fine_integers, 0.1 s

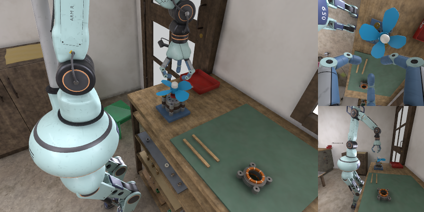R 337 -89 249, 1 -1 -100, 97 -23 1, 48, tips 0 -32 133, 28 16 133, -28 16 133. Base. Camera -101 -642 666, 42 65 -63, 85 -53 1
33728,-8886,24937,24573,19365,78,4815,0,-3213,13270,2786,1582,13255,-2768,1616,13254,0,0,0

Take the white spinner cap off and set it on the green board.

35867,-5621,23137,21603,22757,64,4837,0,-3264,13328,2814,1589,13266,-2750,1672,13264,-27,13,-1
